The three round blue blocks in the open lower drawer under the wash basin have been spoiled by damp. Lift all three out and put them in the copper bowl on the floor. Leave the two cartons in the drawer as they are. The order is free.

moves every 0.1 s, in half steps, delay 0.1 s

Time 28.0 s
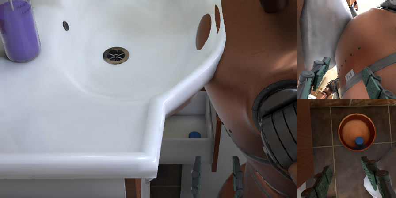C545 R479795604479597511483486597064e545656608 L533721420501418557600496492071e606737352

R598446443488494493500
R599460438488500493500
R598472436488508493500
R592486434487512495500
R585496438489514496500
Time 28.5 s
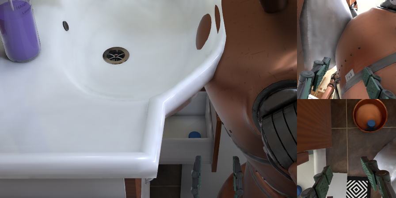C545 R502781589484599502479494598064e547635603 L533721420501418557600496492071e606737352

R579510432490516497500
R574522420492516498500
R565534408495516497500
R554542399500514496500
R542552395502510492500
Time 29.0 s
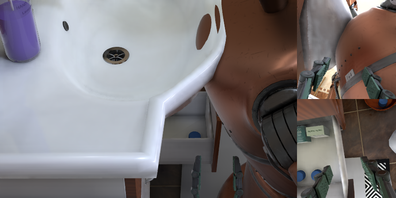C545 R518783574485599498490501600064e548638605 L533721420501418557600496492071e606737352

R534560398501506489500
R530570405503504486500e482648508
R526578412503504483500e477652496
R524584424505502480500e468646484
R523582437505502478500
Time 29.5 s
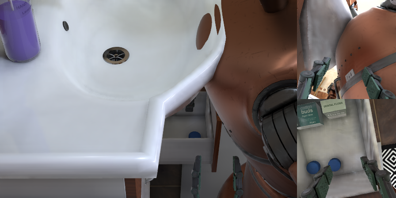C545 R528799548494600500498499600064e546669608 L533721420501418557600496492071e606736352

R518568451505500482500
R514552462503500486500
R509530480
R503512490500500496500
hold
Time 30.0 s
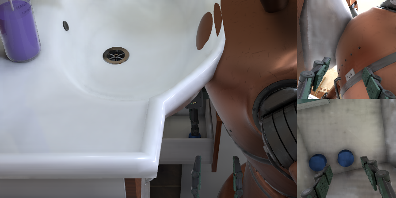C545 R532814537507600503498497600064e540692603 L533721420501418557600496492071e606736352

hold
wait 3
R497498501
hold
hold
hold
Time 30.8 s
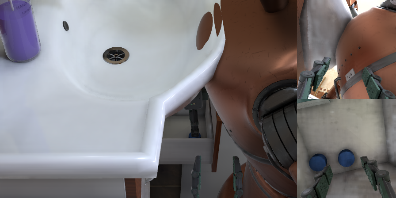C545 R532814537508600503498497600064e540692603 L533721420501418557600496492071e606736352

R500520500
R500540500502500501500
R503558502503498499500
R505560503
R505550503
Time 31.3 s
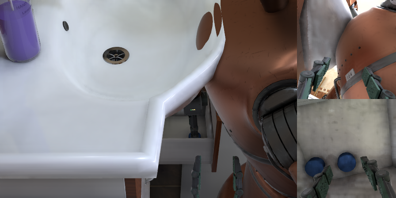C545 R532821537508600504497496600064e540697601 L533721420501418557600496492071e606736352

R506536501502500501470
R504520500
R503510499
R499504502499500502500
hold
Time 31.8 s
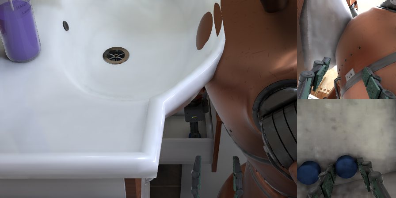C545 R533828538508600505497495600043e540703599 L533721420501418557600496492071e606736352

R497496501
R497492501
R495478502
R492466502
R488456505
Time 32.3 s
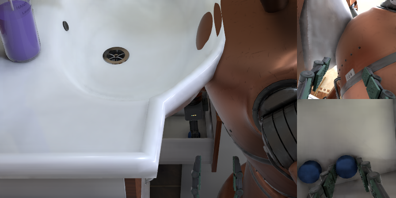C545 R532826538508600505497495600043e541702599 L533721420501418557600496492071e606736352

R487454507501500503500
R492468507
hold
hold
hold
hold
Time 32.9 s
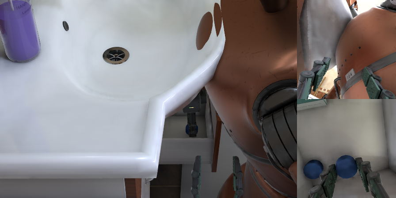C545 R530819539506600505497495600043e540695602 L533721420501418557600496492071e606736352

R495480509502498505500
R487456520503496511500
R478428536502496517500
R469412547503496520500
R467404559503496523500
R466404568502498524500
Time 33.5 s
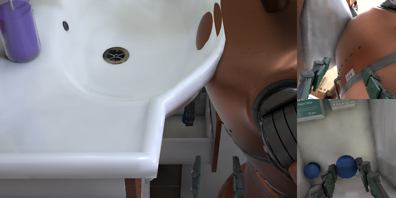C545 R527807545497600507495493600043e543684606 L533721420501418557600496492071e606736352

R468414583503498523500
R466426593503500520500
R466442607505502516500
R463454612504504514500
R450466610504506514500
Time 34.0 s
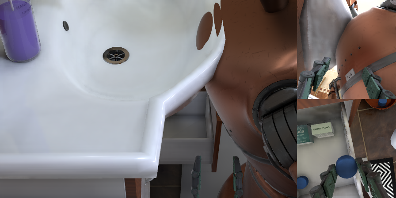C545 R519788565480598510496489599043e548653608 L533721420501418557600496492071e606736352

R437474605501506514500
R419482592499504513500
R406490583498502512500
R394500567494504510500
R388510557491506511500
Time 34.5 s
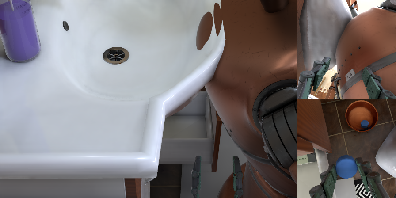C545 R503783588470595511501489599043e548639605 L533721420501418557600496492071e606736352

R388526545491508511500
R392544538494510510500
R399564533496514507500
R405576531501516503500e455600502
R415586533506516497500
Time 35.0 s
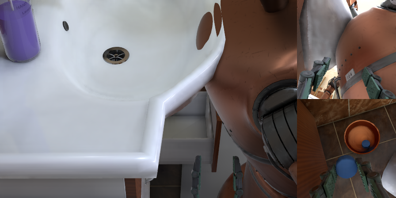C545 R480789599465593507507496600043e545653607 L533721420501418557600496492071e606736352

R425592536509516491500
R441600540511516488500
R451604543513516489500
R462608548515514490500
R469612547517512491500
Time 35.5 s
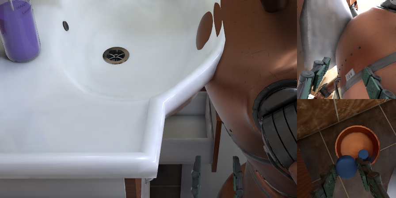C545 R460813609471594515521491597043e529676603 L533721420501418557600496492071e606736352

R479614546519510495500
R484616541522508498500
R489614540525506505500
R489610535526504510500
R493596528523504515500
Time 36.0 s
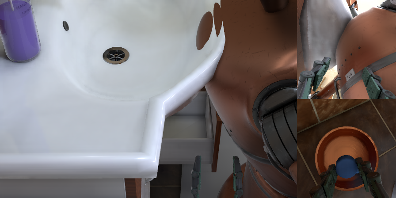C545 R454839619476592530528477593043e518704590 L533721420501418557600496492071e606736352

R497580521518502517500
R504560514514500512500
R507546508510500508500
R503526502507500504500e508550449
hold
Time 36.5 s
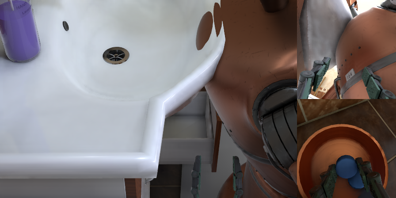C545 R452857624468585542532468589043e522731570 L533721420501418557600496492071e606736352

hold
hold
hold
R503498499500500500514
R502494501
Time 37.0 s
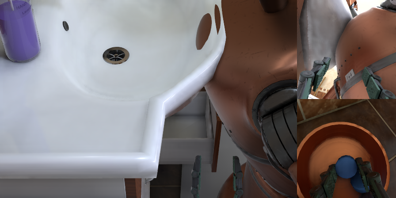C545 R452858624467584543532467589042e523734568 L533721420501418557600496492071e606736352

R500480500497500498500
R499462497493500496515
R501440494489502491500
R507424488482504488500
R513408484476510486500
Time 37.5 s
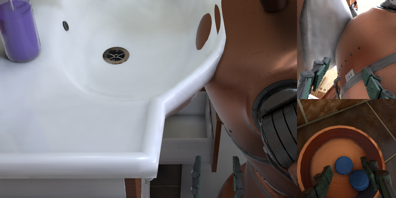C545 R452852623469586540532469590064e523724579 L533721420501418557600496492071e606736352

R524396481470514488500
R538392473468518491500
R552394465468520496500
R568406453470522500500
R579418445475522500500
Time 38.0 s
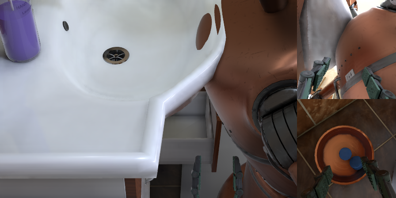C545 R458829618478595524540487590064e522692597 L533721420501418557600496492071e606737352

R590432438480522498500
R592442437485520498500
R602454440491518500500
R607462443497514501500
R610466447501512503500
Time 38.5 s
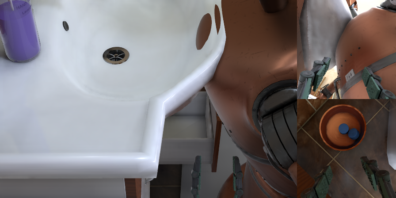C545 R476814606480597514554499584064e536672606 L533721420501418557600496492071e606737352

R606466449506512506500
R603460447508514507500
R596450439508516507500
R583438434503522504500
R569434426496528503500
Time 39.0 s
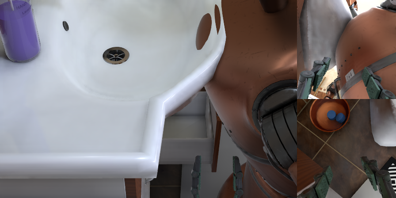C545 R501805593479596520563497578064e547663608 L533721420501418557600496492071e606736352

R551440416488530500500
R538454407483532497500
R528476397478532495500
R526496388476534494500
R525518386475534491500e488562500
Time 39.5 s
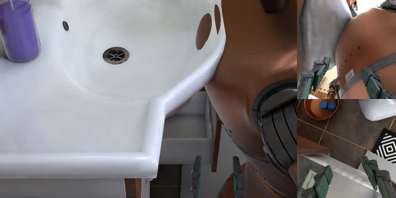C545 R514791574482597519579503561064e548656608 L533721420501418557600496492071e606736352

R527536387475532491500
R528552392476532486500
R534560398478532483500
R530558405478530481500
R529554411478528478500
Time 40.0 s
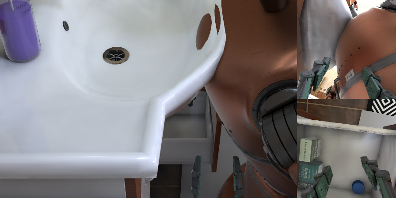C545 R521800546495600501594504534064e546676608 L533721420501418557600496492071e606736352

R524546420479526477500
R520540427478524474500
R515530440481520476500
R512522454485516478500
R507510474
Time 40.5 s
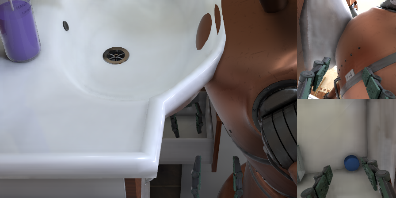C545 R526811527512598484598490514064e543692604 L533721420501418557600496492071e606736352

R504504489
R501500498
hold
hold
R501520498497498498500
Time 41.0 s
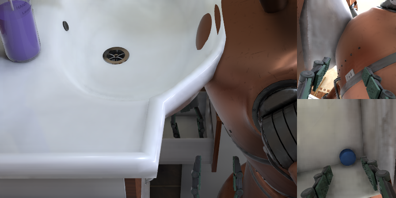C545 R527813523517596480598485511064e541694603 L533721420501418557600496492071e606736352

R505544496496498495500
R509562491496498495500
R514562487497498496500
R518550487498498499500
R518534487498498499470
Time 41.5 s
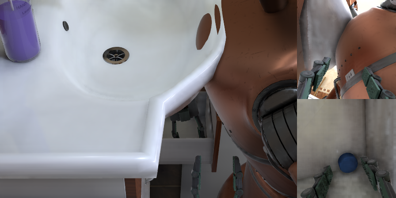C545 R529824522520595477598482513064e540701600 L533721420501418557600496492071e606736352

R511518492
R505510496
hold
hold
R499496502
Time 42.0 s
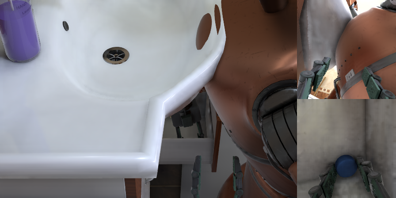C545 R531827520521595477597482514045e541705598 L533721420501418557600496492071e606736352

R498490503
R493478508
R493466512501500503500
R490458517502498505500
R491456520503498506500
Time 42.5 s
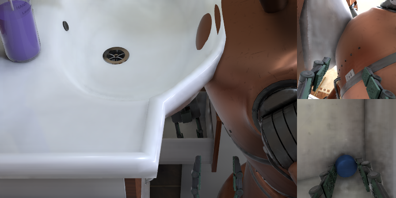C545 R530823522520595477598483514044e541702600 L533721420501418557600496492071e606736352

R491470516
R496486507
hold
hold
R500486516504498505500
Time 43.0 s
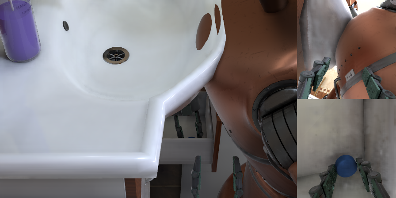C545 R529818524518596479598485514044e542697602 L533721420501418557600496492071e606736352

R498472533507494508500
R493452558512490516500
R489438574514488519500
R486428586516488520500
R483424591516488520500
